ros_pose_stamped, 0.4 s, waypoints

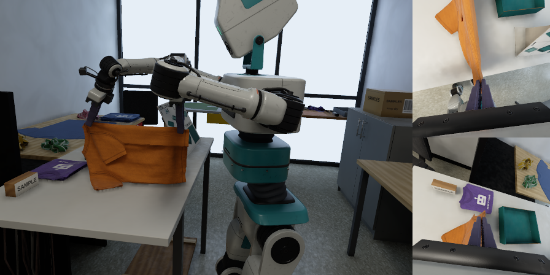R 647 -239 233, 39 -34 -85, -27 -93 25, 4. L 293 -138 229, -7 -24 -97, -27 -93 25, 4. Base. Camera 377 981 480, -16 -96 -24, -99 15 4
right_pose: {position: {x: 0.6474, y: -0.2389, z: 0.2335}, orientation: {x: 0.957, y: -0.106, z: 0.223, w: 0.154}}
right_gripper: {position: 0.0039}
left_pose: {position: {x: 0.2928, y: -0.1384, z: 0.2290}, orientation: {x: 0.982, y: -0.139, z: -0.019, w: 0.125}}
left_gripper: {position: 0.0040}
base: {forward: 0.0000, left: 0.0000, turn_left: 0.000}

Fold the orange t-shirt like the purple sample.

right_pose: {position: {x: 0.6404, y: -0.2634, z: 0.1937}, orientation: {x: 0.957, y: -0.107, z: 0.221, w: 0.157}}
right_gripper: {position: 0.0000}
left_pose: {position: {x: 0.2853, y: -0.1638, z: 0.1895}, orientation: {x: 0.981, y: -0.140, z: -0.018, w: 0.132}}
left_gripper: {position: 0.0000}
base: {forward: 0.0001, left: 0.0000, turn_left: 0.000}
